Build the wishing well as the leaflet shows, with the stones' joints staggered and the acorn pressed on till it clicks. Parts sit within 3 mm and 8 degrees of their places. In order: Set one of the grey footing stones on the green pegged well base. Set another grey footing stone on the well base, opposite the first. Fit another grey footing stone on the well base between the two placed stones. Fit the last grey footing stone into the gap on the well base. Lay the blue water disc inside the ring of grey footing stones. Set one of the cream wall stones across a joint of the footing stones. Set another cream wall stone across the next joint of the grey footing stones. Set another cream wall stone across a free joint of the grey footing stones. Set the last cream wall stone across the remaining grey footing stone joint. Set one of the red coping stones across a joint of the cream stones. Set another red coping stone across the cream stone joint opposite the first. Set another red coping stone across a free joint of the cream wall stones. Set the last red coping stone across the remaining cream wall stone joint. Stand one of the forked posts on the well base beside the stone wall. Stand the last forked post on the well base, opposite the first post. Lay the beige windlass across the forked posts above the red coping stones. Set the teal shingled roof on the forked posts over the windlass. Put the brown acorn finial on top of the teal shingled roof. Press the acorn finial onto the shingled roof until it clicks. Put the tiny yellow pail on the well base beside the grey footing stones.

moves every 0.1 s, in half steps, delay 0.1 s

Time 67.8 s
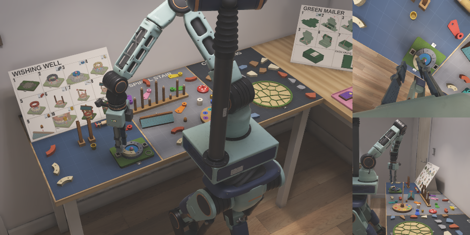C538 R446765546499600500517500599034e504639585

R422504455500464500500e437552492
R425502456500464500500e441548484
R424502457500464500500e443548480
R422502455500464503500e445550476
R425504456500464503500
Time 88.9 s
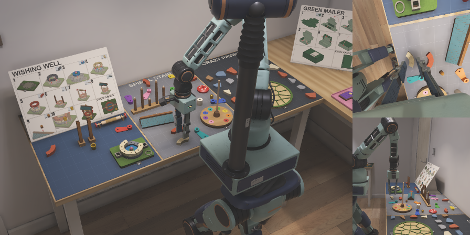C538 R507773576500600500443500582034e565641596

R500522497
R500532497
R499536498
R499530498
R500518500500500500467
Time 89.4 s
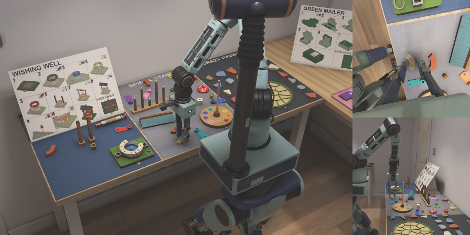C538 R507779575500600500443500582034e560644598

R500508500
R500504500
hold
hold
hold
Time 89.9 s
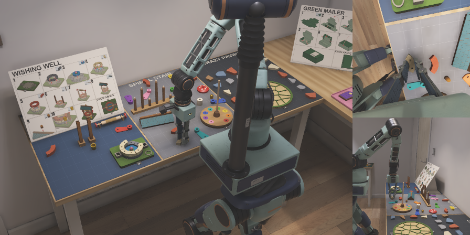C538 R507781575500600500443500582020e558645600

hold
hold
R500488500
R498474501
R489452498500506500500e525478479
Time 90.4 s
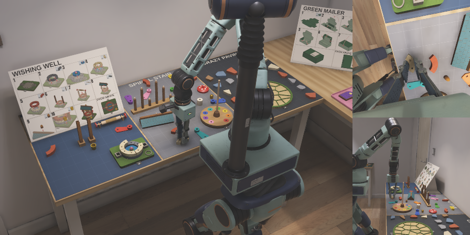C538 R507780575500600500443500582020e559645599

R475440493500512500500
R453452490500524500500
R432472485500534500500
R421486484499538498500
R422488485500538500500
